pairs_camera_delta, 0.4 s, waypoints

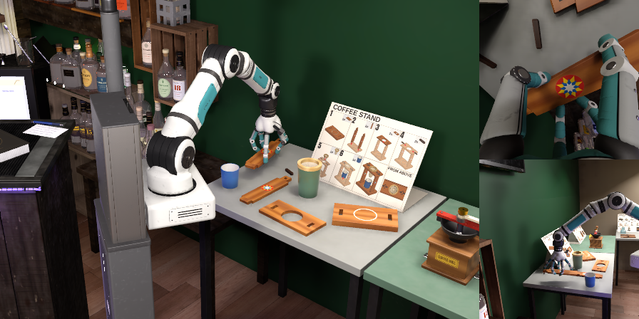R 114 -43 2466, 3 87 49, -89 -20 41, 57, tips 0 -36 146, 92 -30 143, 22 33 146, -18 29 146, -97 -32 142. Base. Camera 1110, 1 -90 -43

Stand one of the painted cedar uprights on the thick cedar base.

position x=-1 y=-81 z=-40 rotation rx=+13.9 ry=+3.1 rz=-7.3 grip=-15 thumb thumb_x=+0 thumb_y=+20 thumb_z=-8 index index_x=-3 index_y=+2 index_z=+2 middle middle_x=-1 middle_y=-13 middle_z=-3 ring ring_x=+1 ring_y=-20 ring_z=-7 little little_x=+7 little_y=+3 little_z=+3
